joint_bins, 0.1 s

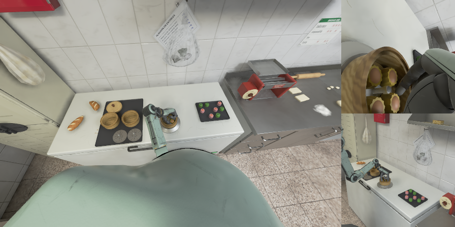R joints -45 12 96 -45 -99 31, 514 223 63, -6 -47 -88, 99 -12 0, 23, tips 20 27 149, 20 85 150, 8 53 88, -13 48 79. Torso joints 729. Base. Head 26 56. Camera 94 32 847, 50 25 -83, 44 -90 0

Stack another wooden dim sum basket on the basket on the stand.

127 130 134 127 122 122 52 128 128 128 128 128 128 128 128 128 128 128 128 128 128 128 128 128 128
